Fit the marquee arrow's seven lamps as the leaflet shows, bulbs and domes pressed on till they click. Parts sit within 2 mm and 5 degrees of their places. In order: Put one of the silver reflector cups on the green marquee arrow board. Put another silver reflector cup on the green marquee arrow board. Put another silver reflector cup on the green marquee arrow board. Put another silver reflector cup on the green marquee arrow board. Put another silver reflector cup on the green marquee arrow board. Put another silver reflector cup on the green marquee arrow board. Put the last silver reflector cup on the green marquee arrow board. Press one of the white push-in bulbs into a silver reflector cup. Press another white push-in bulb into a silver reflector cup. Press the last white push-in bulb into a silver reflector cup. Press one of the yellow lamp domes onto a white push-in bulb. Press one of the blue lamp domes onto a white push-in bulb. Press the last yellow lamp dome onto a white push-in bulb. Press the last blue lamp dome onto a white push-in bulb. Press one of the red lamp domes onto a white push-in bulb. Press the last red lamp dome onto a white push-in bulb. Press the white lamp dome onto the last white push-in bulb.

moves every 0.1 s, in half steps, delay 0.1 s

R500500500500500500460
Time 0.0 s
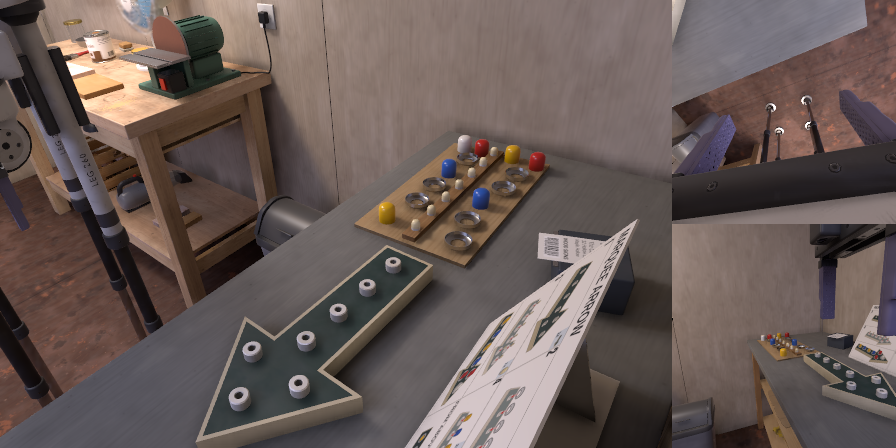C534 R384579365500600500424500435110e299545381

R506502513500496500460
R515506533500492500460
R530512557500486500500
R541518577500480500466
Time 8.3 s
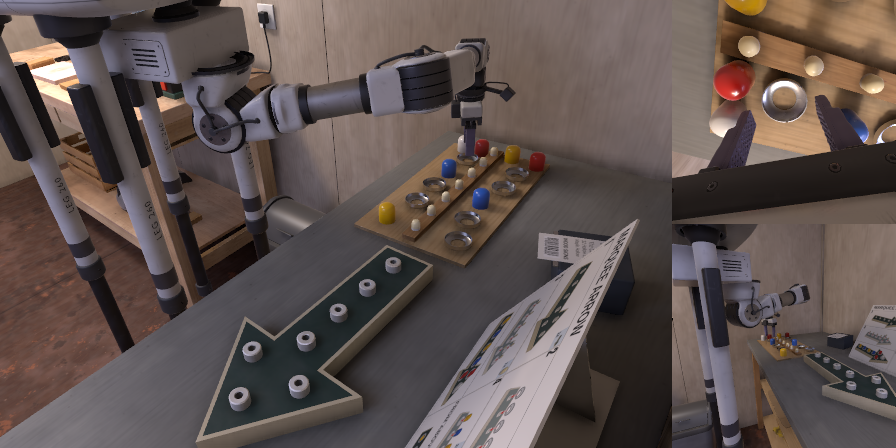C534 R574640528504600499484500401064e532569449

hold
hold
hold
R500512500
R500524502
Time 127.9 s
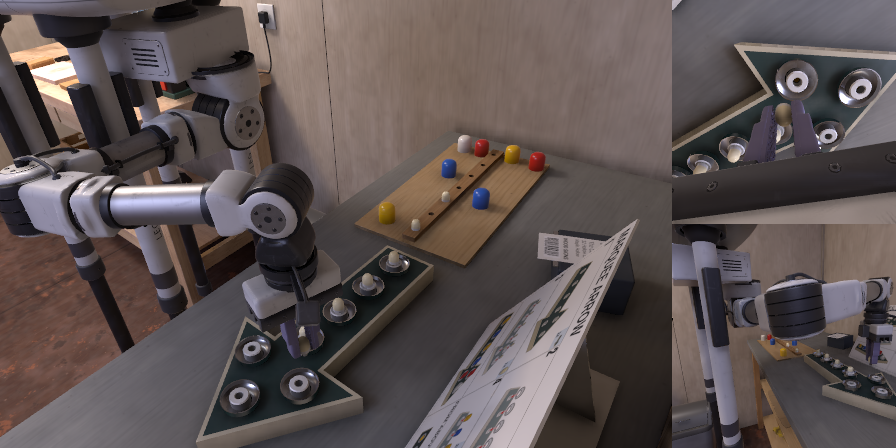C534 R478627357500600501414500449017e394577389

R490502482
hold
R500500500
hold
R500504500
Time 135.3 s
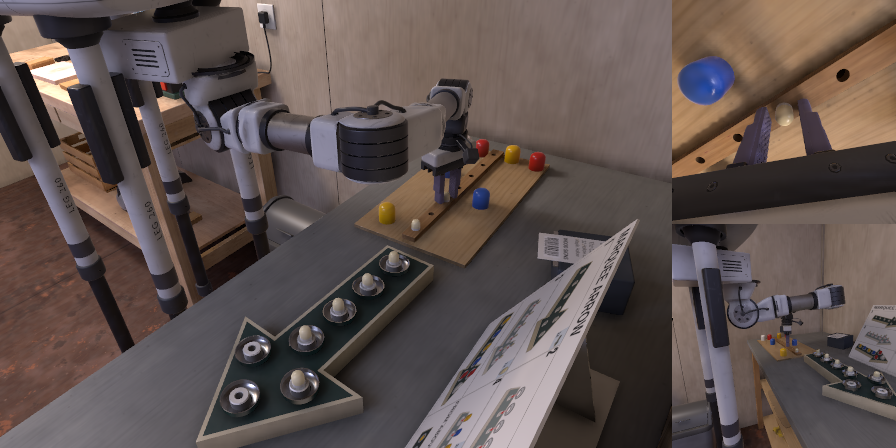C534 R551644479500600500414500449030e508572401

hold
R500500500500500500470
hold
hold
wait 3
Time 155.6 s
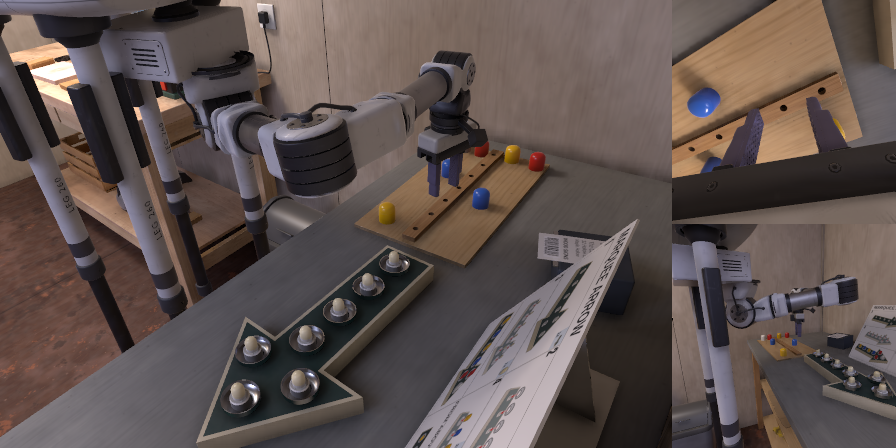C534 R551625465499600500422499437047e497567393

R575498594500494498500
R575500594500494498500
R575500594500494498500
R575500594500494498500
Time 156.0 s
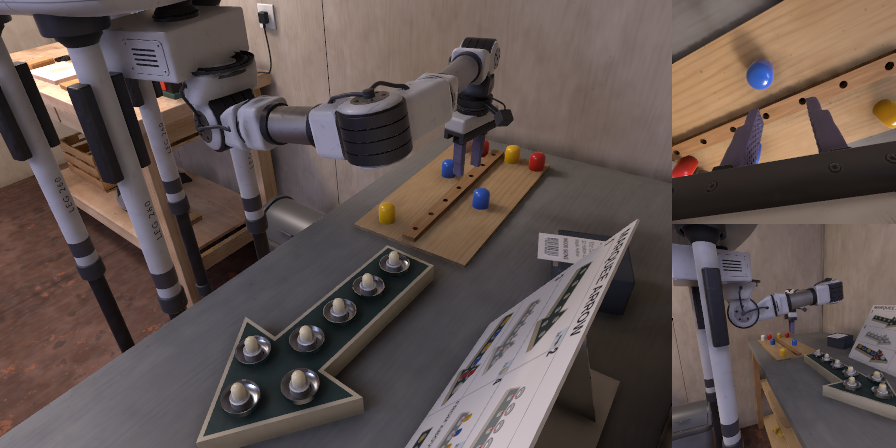C534 R565625481499600500424499435047e515567410

R575500592500494498500
R575500592500494498500
R575500592
R575502594500494498500
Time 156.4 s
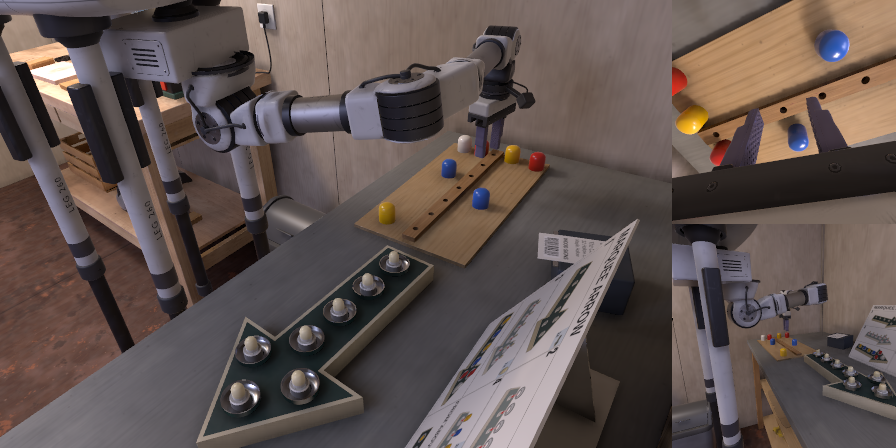C534 R580625500499600500427499432047e527568431

R575508592500494498500
R572520587500494498500
R567536579
R554546560500496498500
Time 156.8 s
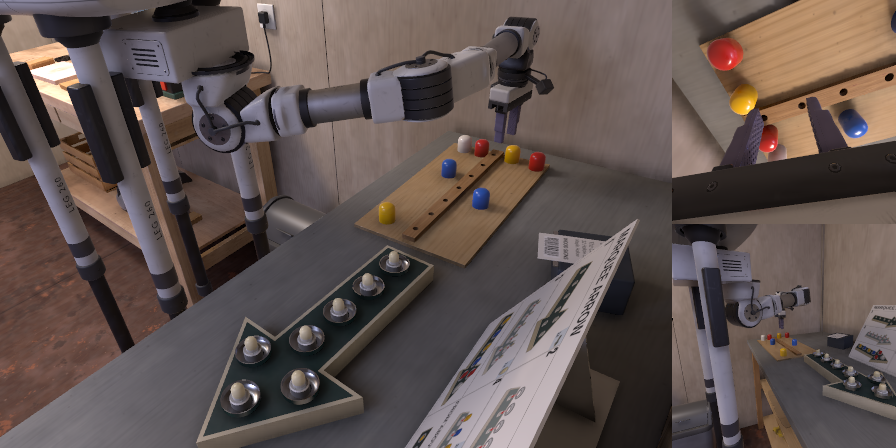C534 R595628518499600500429499429047e533572456

R538546542
R523534522
hold
hold
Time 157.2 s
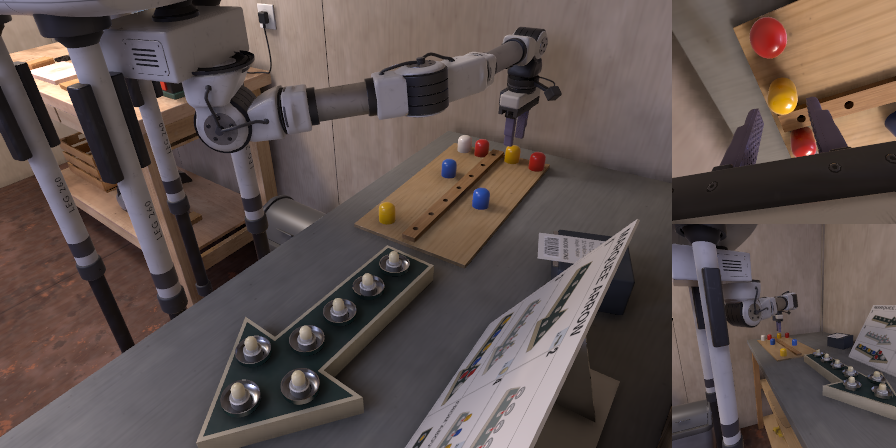C534 R602636526499600500430499428047e534576467

R500500498
hold
R500504500
R500520498
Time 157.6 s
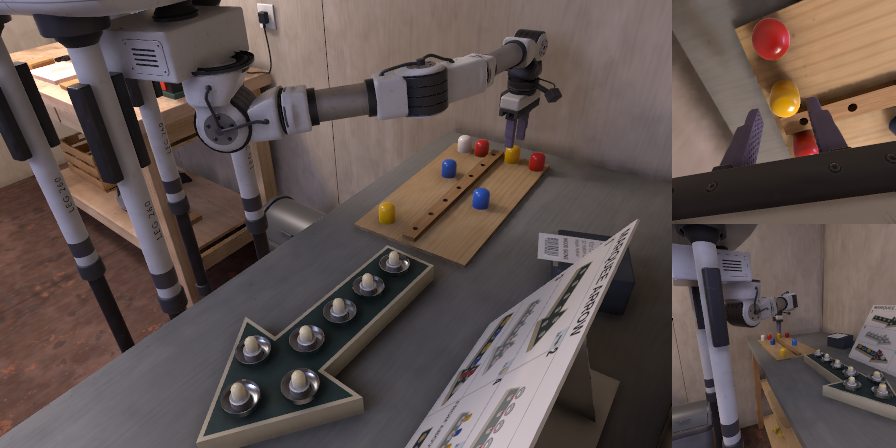C534 R602636526500600500430500428047e534576467

R500538498
R500544498
R500536500
R500520500
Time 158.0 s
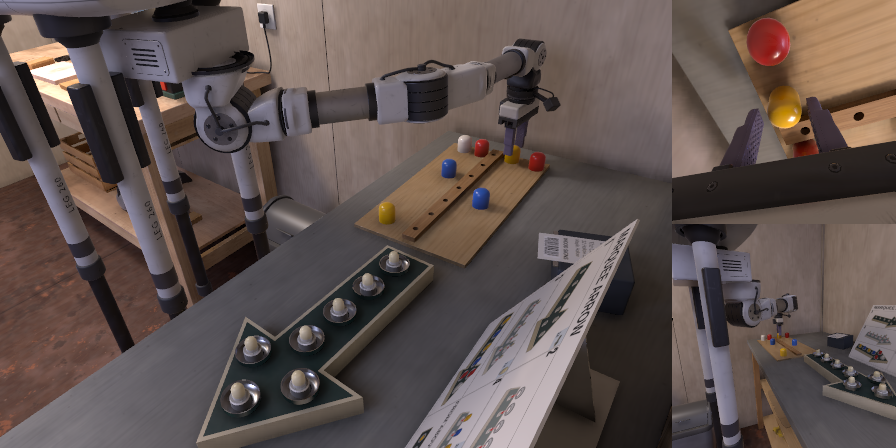C534 R602643526500600500430500428047e534580466

hold
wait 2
R500500500500500500460
R500500500500500500460
R500500500500500500460
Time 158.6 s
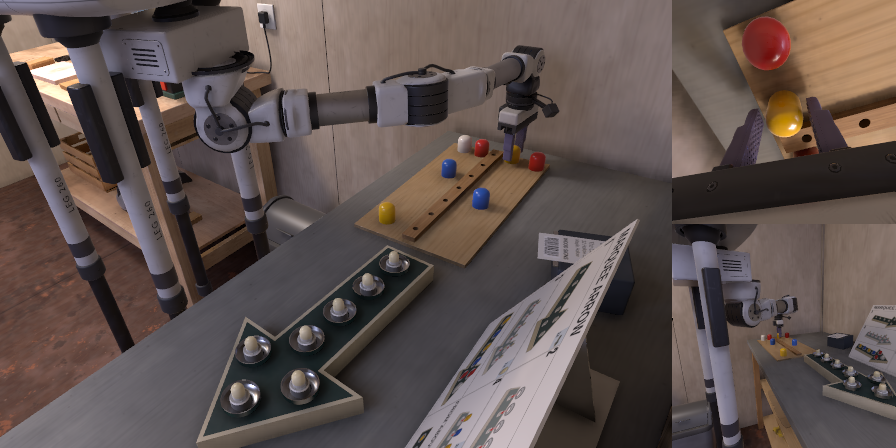C534 R602644526500600500430500428047e534580466

hold
R500500500500500500465
hold
R500488500
R500468500
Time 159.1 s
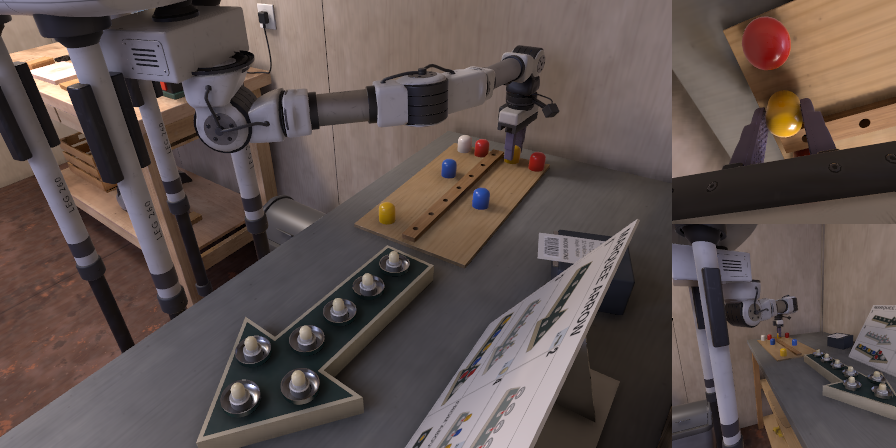C534 R602644526500600500430500428034e534580466

R498446498
R497430495
R488426486
R476436470
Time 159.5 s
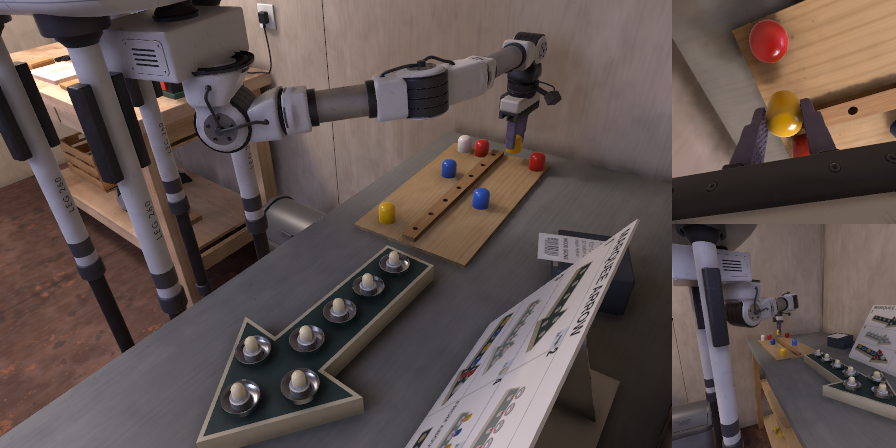C534 R602633525500600500430500428034e534574464

R461452448500500502500
R446466427
R436478416
R431490409
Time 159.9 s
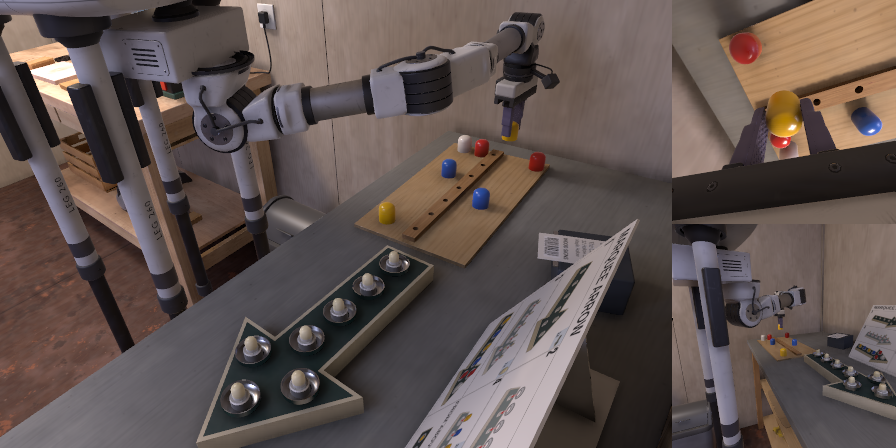C534 R593624514500600500430500428034e531568444

R429498409
R429500407
R431500407
R431500407
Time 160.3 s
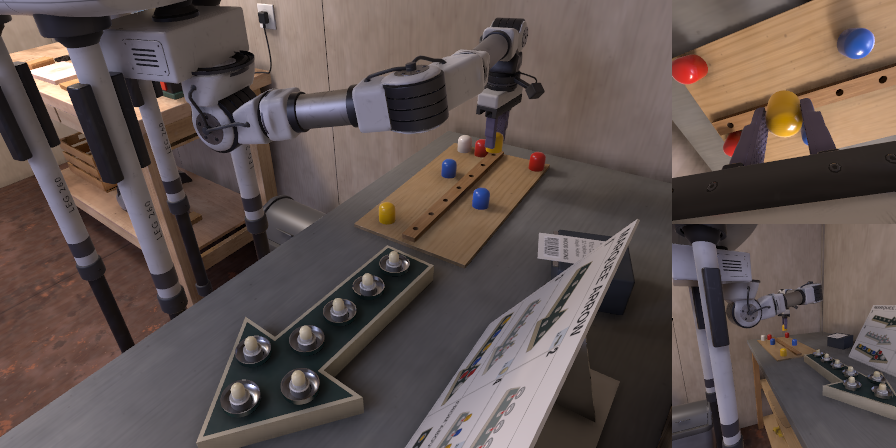C534 R576623494500600500430500428034e522566421

R431502409
R429502409
R429500409e428508411
R429500407e421506416
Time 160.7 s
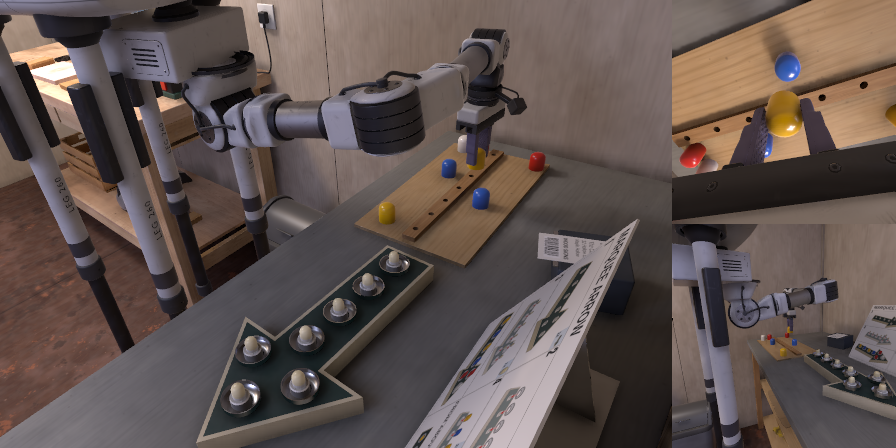C534 R563623478500600500430500428034e508566403

R431502407e415508419
R431500407e410504426
R431500409e405506431
R431500409e398508437
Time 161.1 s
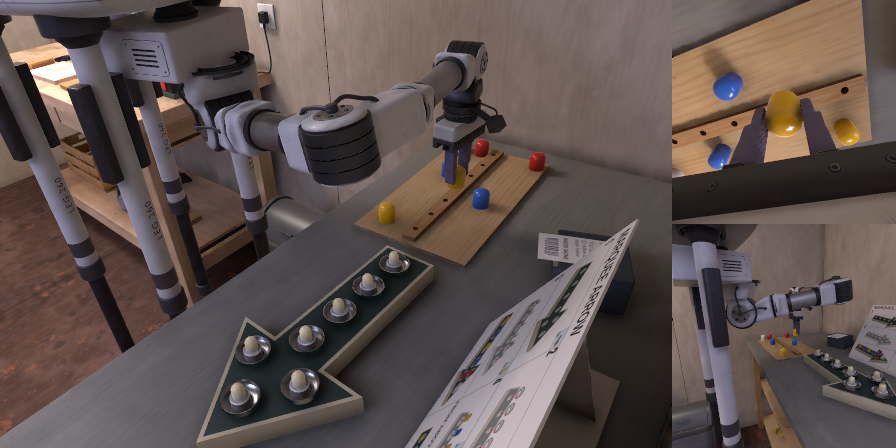C534 R549623459500600500430500428034e490567388

R431502409e391510442
R431502407e388508451
R431500409
R431500409
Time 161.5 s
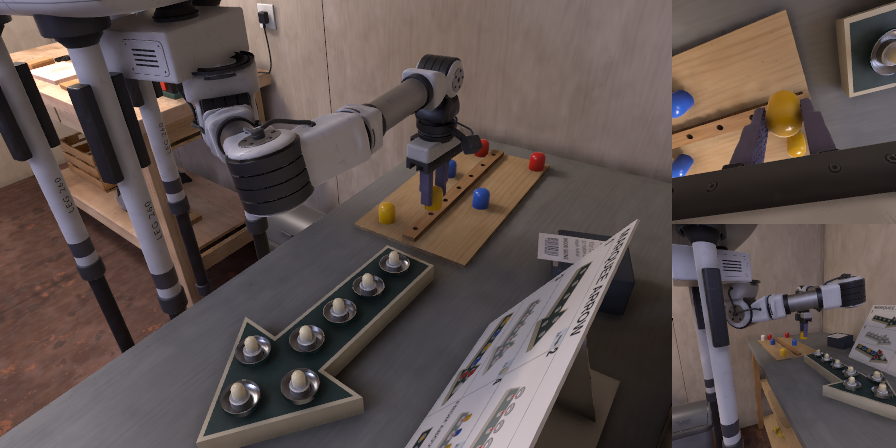C534 R534623441500600500430500428034e466569378

R432502411
R438506416
R448508430
R461510448
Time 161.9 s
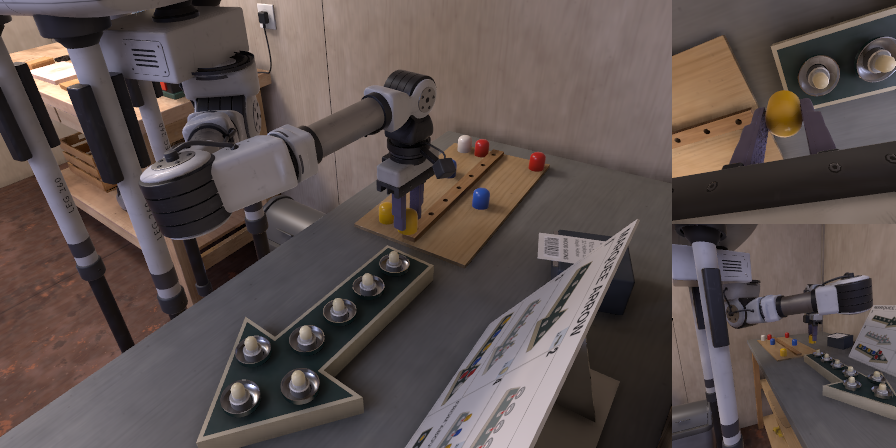C534 R519624423500600501430500428034e443572374

R474508468
R488504486
hold
hold
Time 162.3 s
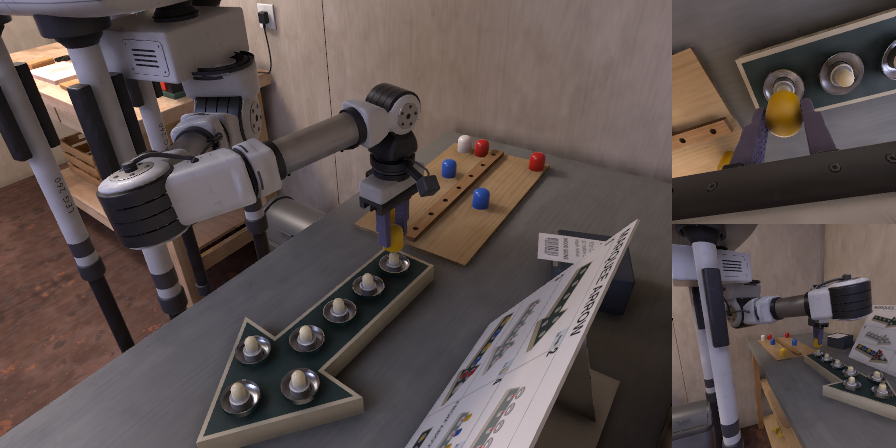C534 R516625418499600500430500428034e438573374

R504518499
R505536497
R505544497
R502536498
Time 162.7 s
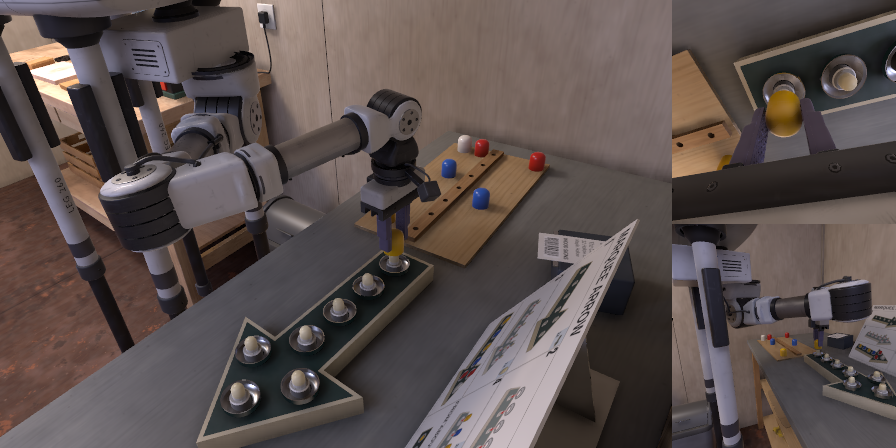C534 R516629418499600500430500428034e438576374

R500528500
R500522500
R500518500
R500518500
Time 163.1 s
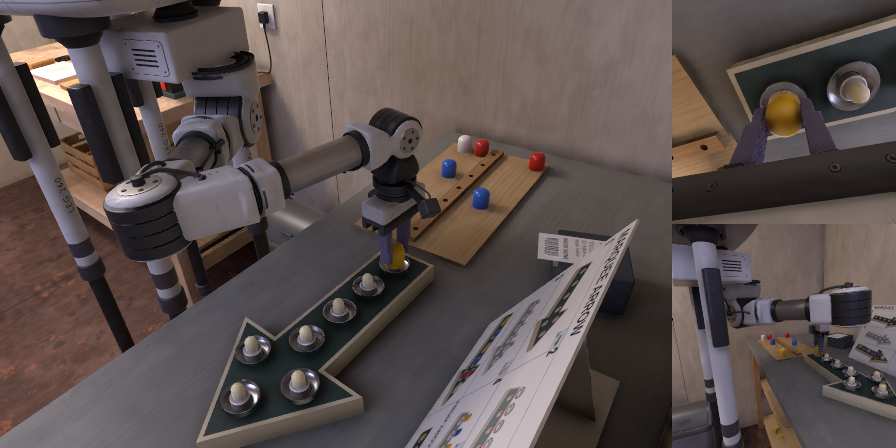C534 R516635418499600500430500428034e438578374

R500518500
R502520500
R502522500
R502524500500500500500
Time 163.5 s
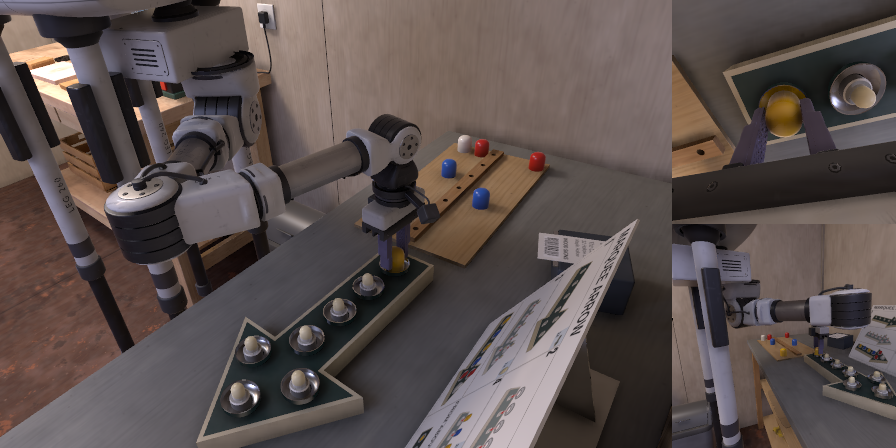C534 R516637418500600500430500428034e438579374

R502524500
hold
R500512500
R500502500
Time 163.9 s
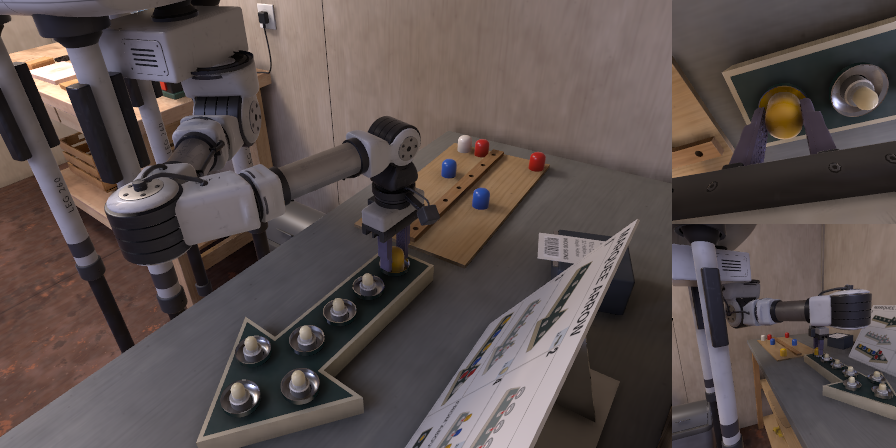C534 R516638418500600500430500428034e438579374

R500496500
R502492500
R502490500
hold
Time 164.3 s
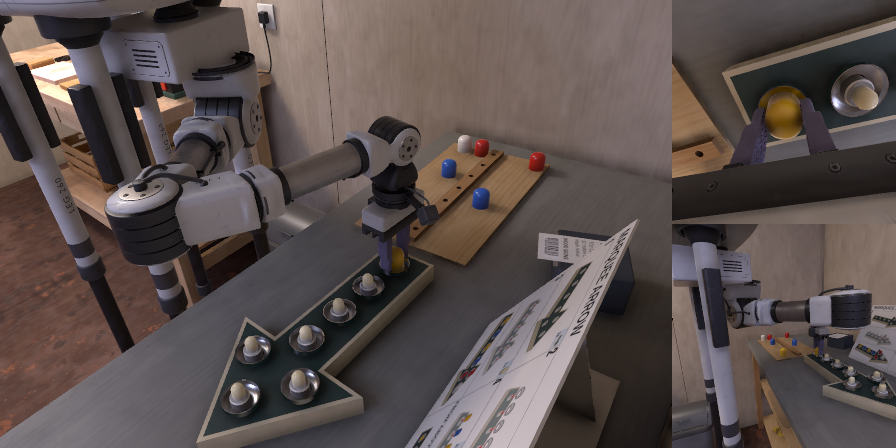C534 R516637418500600500430500428034e438579374

hold
hold
R500494500500500500513
hold
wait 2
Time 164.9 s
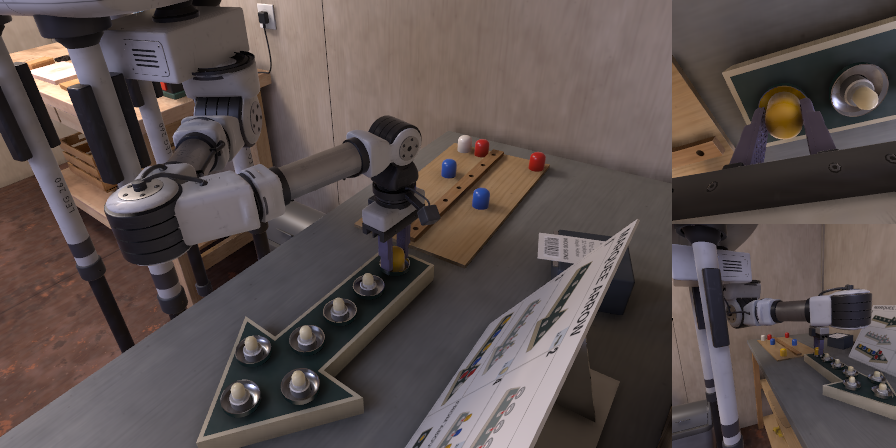C534 R517637418500600500430500428044e438579374

hold
hold
R500488500
R500468502
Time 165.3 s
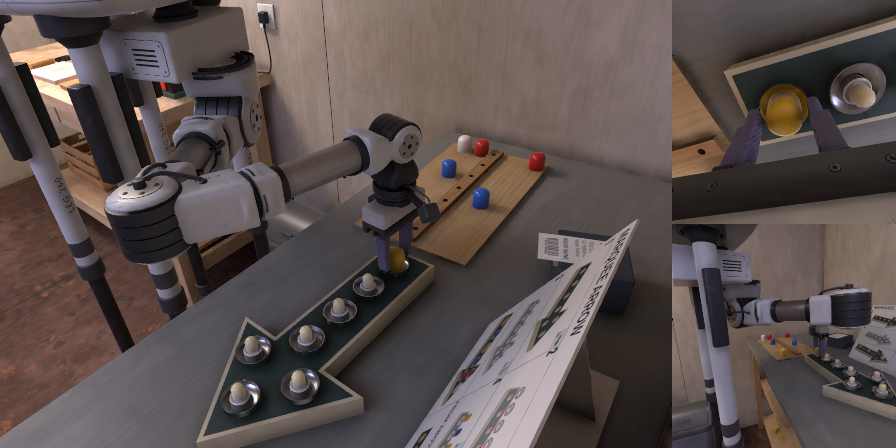C534 R517635418500600500430500428047e438578374

R503454508
R508454517
R517460539
R527470565
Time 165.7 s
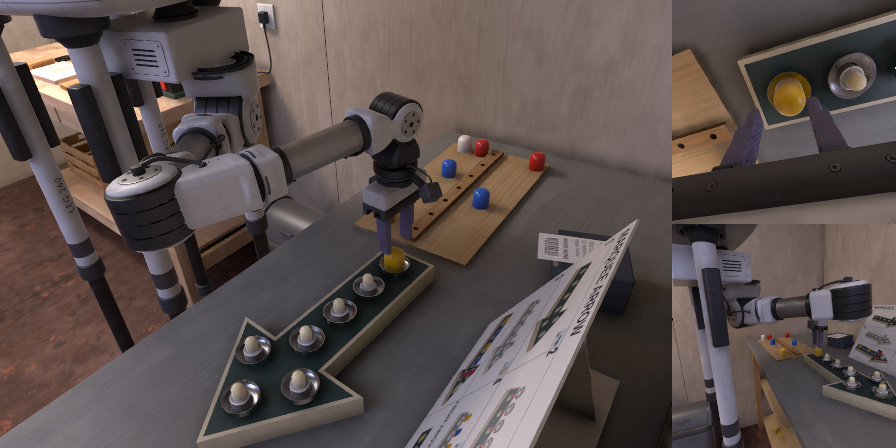C534 R519626423500600500430500428047e442573374

R538480588
R542490599
R543494603
R543498605
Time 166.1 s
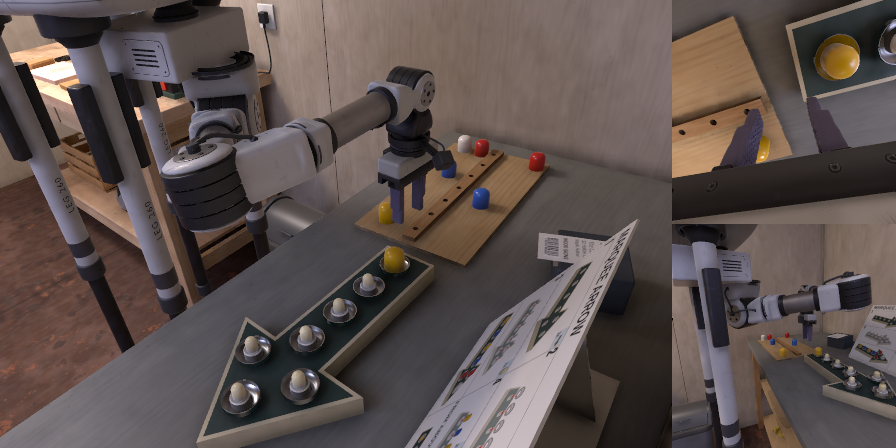C534 R527624441499600500430500428047e463568377

R543500605
R543500605
R543500603
R545500604
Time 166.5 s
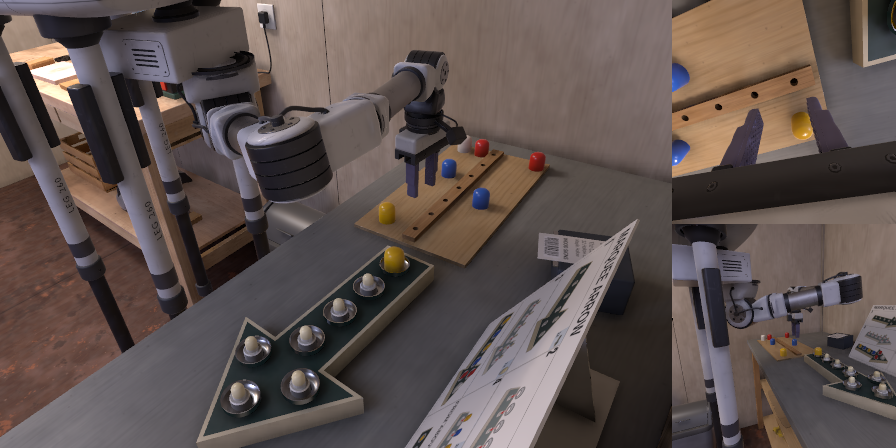C534 R537624464499600500430499428047e487565386

R545500604
R543500605
R543500605e587502582
R543500605e582504589
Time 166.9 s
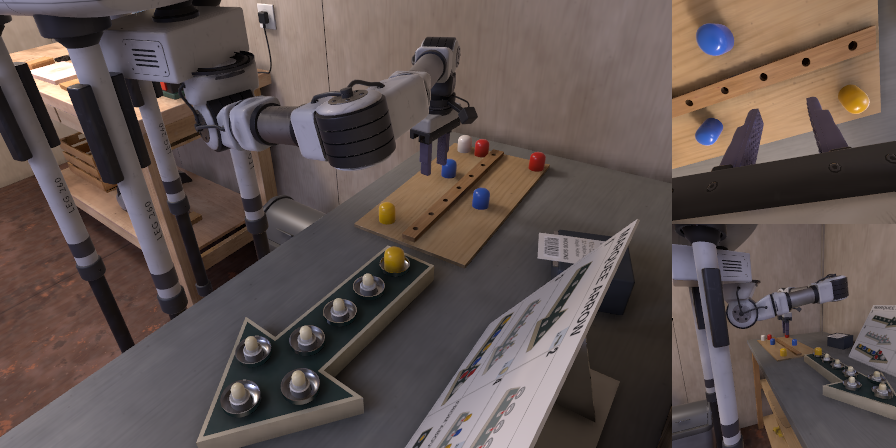C534 R547624485499600500430499428047e507564402

R545504604
R544514601
R541528593
R534542582
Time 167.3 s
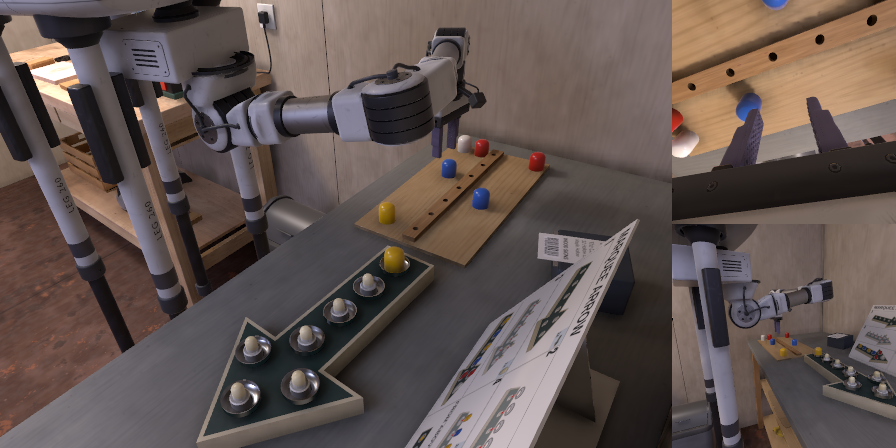C534 R555626503499600500430499428047e521566420

R527550563
R518546541
R511532522
R505516509
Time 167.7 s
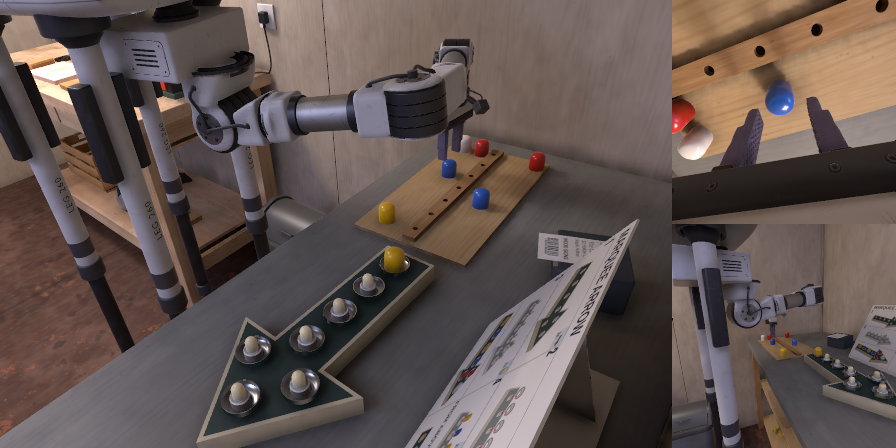C534 R560636513500600499430499428047e526570429

hold
hold
hold
R500520498
R502540498
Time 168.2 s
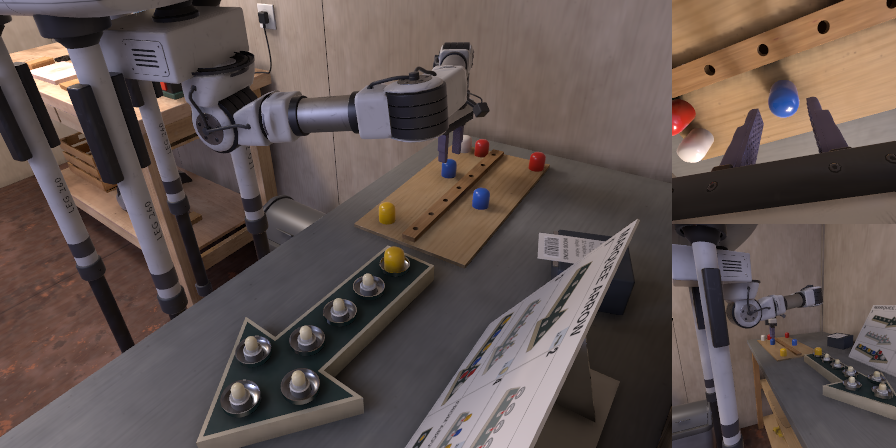C534 R560636513500600500430500428047e527571429

R502546500
R500534500
R500518500
hold
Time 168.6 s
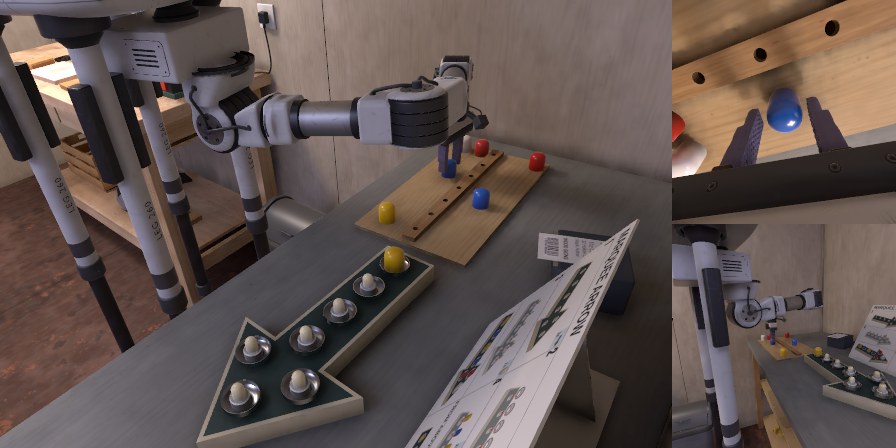C534 R560644513500600500430500428047e527575430

R500502500
hold
hold
R500500500500500500460
R500500500500500500460
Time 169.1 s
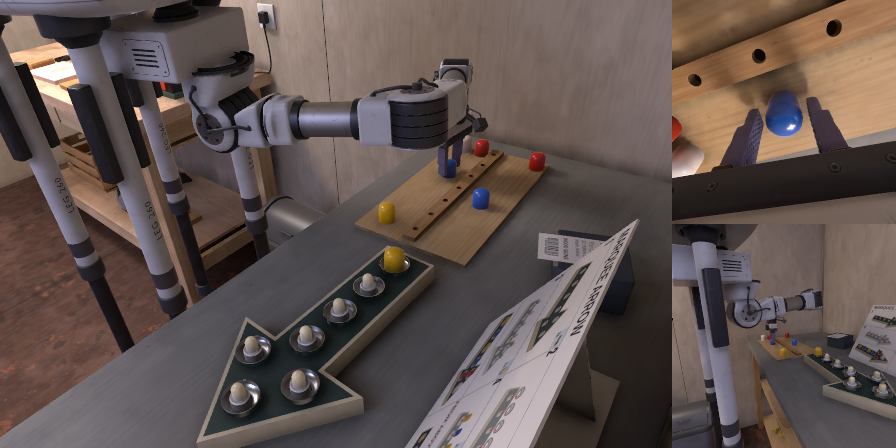C534 R560644513500600500430500428047e527575430

R500500500500500500460
R500500500500500500461
hold
hold
R500488500
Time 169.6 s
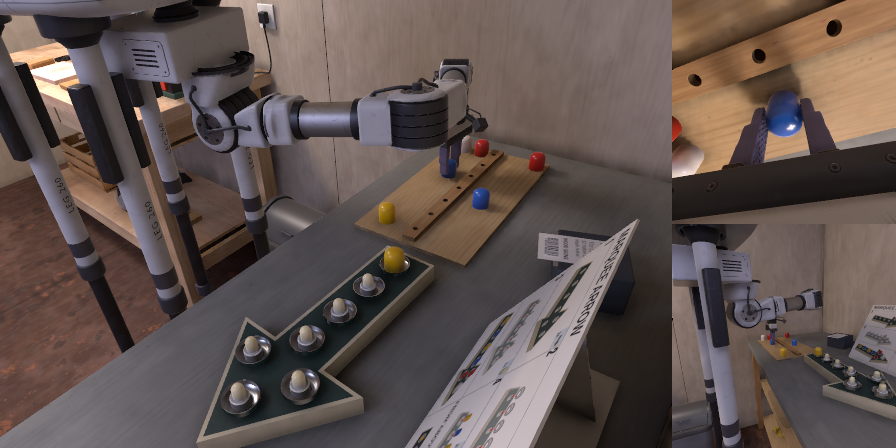C534 R560644513500600500430500428035e527575430

R500470500
R498450498
R499432496
R494428485
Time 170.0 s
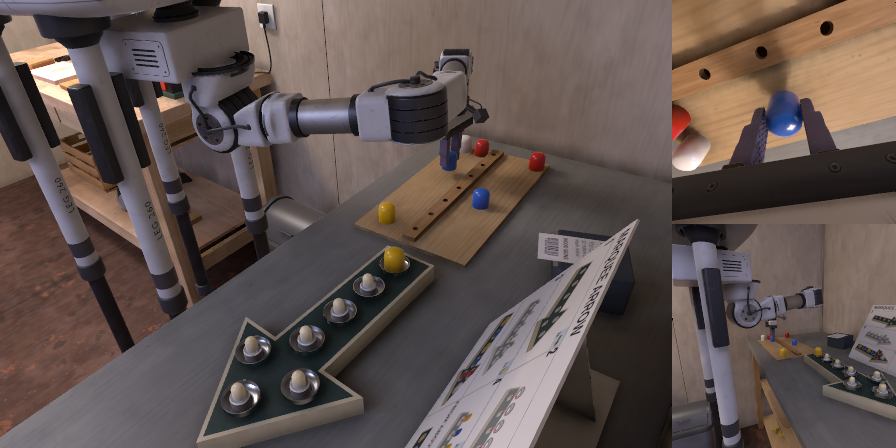C534 R559633512500600500430500428035e526570429

R486436470
R475450448
R464462426
R457476411
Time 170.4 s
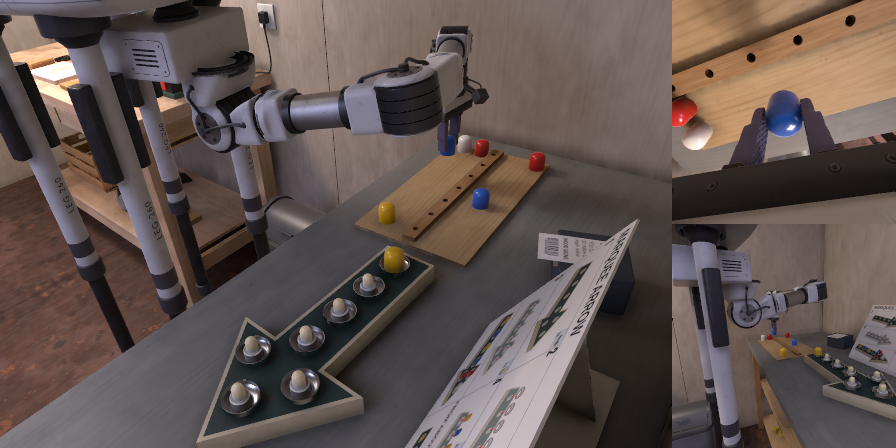C534 R555624503500600500430500428035e520564419

R452488402
R450496398
R450500398
R450502398
